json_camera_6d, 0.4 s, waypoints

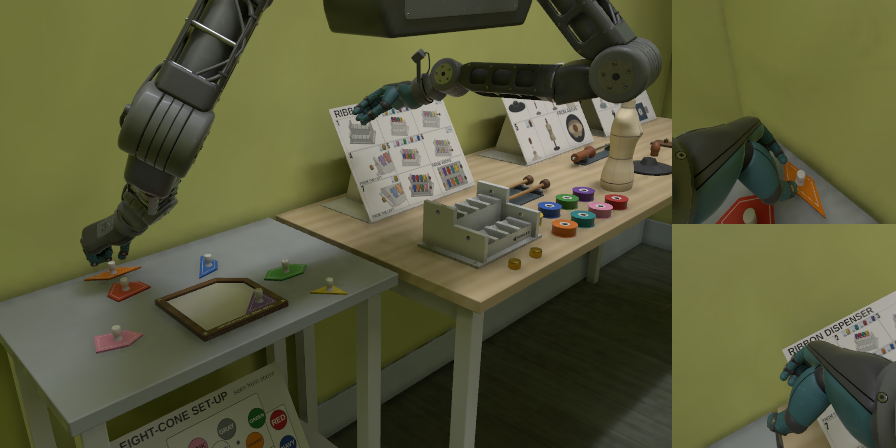R 60 -248 1443, -82 57 6, -19 -36 91, 50, tips 15 14 124, 21 79 125, 4 79 126, -12 80 122. L -459 64 1280, -11 57 82, 97 -11 20, 16, tips 15 -25 124, 15 -68 125, 7 -44 74, -10 -40 66. Base. Camera 580, -2 -93 -37
{"right": {"position": [0.060, -0.248, 1.443], "rotation": [-0.546, -0.735, -0.403, -0.185, -0.363, 0.913], "gripper": 0.050, "thumb": [0.015, 0.014, 0.124], "index": [0.021, 0.079, 0.125], "middle": [0.004, 0.079, 0.126], "ring": [-0.012, 0.080, 0.122]}, "left": {"position": [-0.459, 0.064, 1.280], "rotation": [-0.202, -0.817, 0.540, 0.973, -0.106, 0.204], "gripper": 0.016, "thumb": [0.015, -0.025, 0.124], "index": [0.015, -0.068, 0.125], "middle": [0.007, -0.044, 0.074], "ring": [-0.010, -0.040, 0.066]}, "base": [0.000, 0.000, 0.000]}

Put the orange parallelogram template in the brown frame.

{"right": {"position": [0.060, -0.248, 1.443], "rotation": [-0.546, -0.735, -0.403, -0.185, -0.363, 0.913], "gripper": 0.050, "thumb": [0.015, 0.015, 0.125], "index": [0.021, 0.079, 0.126], "middle": [0.004, 0.079, 0.126], "ring": [-0.012, 0.080, 0.122]}, "left": {"position": [-0.465, 0.074, 1.298], "rotation": [-0.199, -0.819, 0.538, 0.974, -0.103, 0.203], "gripper": 0.016, "thumb": [0.015, -0.025, 0.124], "index": [0.015, -0.068, 0.125], "middle": [0.007, -0.044, 0.073], "ring": [-0.010, -0.040, 0.066]}, "base": [0.000, 0.000, 0.000]}
